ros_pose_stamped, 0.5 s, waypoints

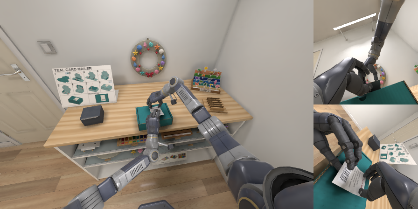R 668 -87 906, 25 2 -97, 4 100 3, 35, tips 16 22 125, 21 72 125, 4 72 125, -12 73 122, -27 75 109. L 575 -94 929, 93 -33 -16, -20 -9 -98, 26, tips 14 -23 125, 23 -64 126, 7 -64 125, -10 -40 66, -21 -40 59. Base. Camera 115 -13 1428, 73 -11 -67, -15 -99 0
right_pose: {position: {x: 0.6684, y: -0.0866, z: 0.9064}, orientation: {x: 0.023, y: 0.992, z: 0.014, w: 0.124}}
right_gripper: {position: 0.0354}
right_thumb: {thumb_x: 0.0156, thumb_y: 0.0217, thumb_z: 0.1246}
right_index: {index_x: 0.0208, index_y: 0.0723, index_z: 0.1251}
right_middle: {middle_x: 0.0043, middle_y: 0.0719, middle_z: 0.1252}
right_ring: {ring_x: -0.0122, ring_y: 0.0730, ring_z: 0.1219}
right_little: {little_x: -0.0274, little_y: 0.0750, little_z: 0.1094}
left_pose: {position: {x: 0.5753, y: -0.0940, z: 0.9287}, orientation: {x: -0.485, y: 0.586, z: -0.558, w: 0.331}}
left_gripper: {position: 0.0261}
left_thumb: {thumb_x: 0.0141, thumb_y: -0.0229, thumb_z: 0.1250}
left_index: {index_x: 0.0233, index_y: -0.0641, index_z: 0.1257}
left_middle: {middle_x: 0.0067, middle_y: -0.0639, middle_z: 0.1250}
left_ring: {ring_x: -0.0097, ring_y: -0.0398, ring_z: 0.0657}
left_little: {little_x: -0.0212, little_y: -0.0395, little_z: 0.0592}
base: {forward: 0.0000, left: 0.0000, turn_left: 0.000}

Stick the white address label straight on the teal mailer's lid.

right_pose: {position: {x: 0.6679, y: -0.0872, z: 0.8968}, orientation: {x: 0.023, y: 0.992, z: 0.019, w: 0.121}}
right_gripper: {position: 0.0353}
right_thumb: {thumb_x: 0.0174, thumb_y: 0.0211, thumb_z: 0.1247}
right_index: {index_x: 0.0208, index_y: 0.0725, index_z: 0.1252}
right_ring: {ring_x: -0.0122, ring_y: 0.0728, ring_z: 0.1219}
right_little: {little_x: -0.0273, little_y: 0.0748, little_z: 0.1094}
left_pose: {position: {x: 0.5628, y: -0.0954, z: 0.9293}, orientation: {x: -0.485, y: 0.587, z: -0.558, w: 0.329}}
left_gripper: {position: 0.0158}
left_thumb: {thumb_x: 0.0172, thumb_y: -0.0329, thumb_z: 0.1229}
left_index: {index_x: 0.0233, index_y: -0.0642, index_z: 0.1257}
left_ring: {ring_x: -0.0097, ring_y: -0.0401, ring_z: 0.0658}
left_little: {little_x: -0.0209, little_y: -0.0396, little_z: 0.0593}
